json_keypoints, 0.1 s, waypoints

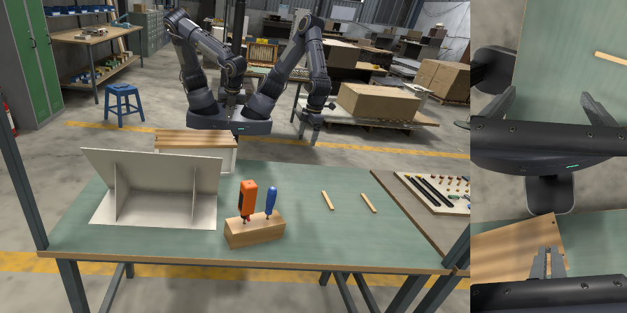R 382 -19 261, -25 0 -97, 0 100 0, 6. L 408 330 202, 0 0 -100, 98 19 0, 104. Base. Camera 1474 -74 682, -87 8 -49, 3 99 11
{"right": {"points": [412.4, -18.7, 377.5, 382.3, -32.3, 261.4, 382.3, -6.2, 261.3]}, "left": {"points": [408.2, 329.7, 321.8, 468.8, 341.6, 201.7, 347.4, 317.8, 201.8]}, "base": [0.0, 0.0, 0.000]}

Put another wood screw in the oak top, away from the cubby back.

{"right": {"points": [375.0, -8.0, 365.9, 343.2, -17.4, 250.2, 343.3, 2.7, 250.3]}, "left": {"points": [409.0, 329.8, 321.6, 469.0, 342.1, 201.3, 347.9, 316.6, 201.9]}, "base": [-0.1, 0.2, 0.000]}
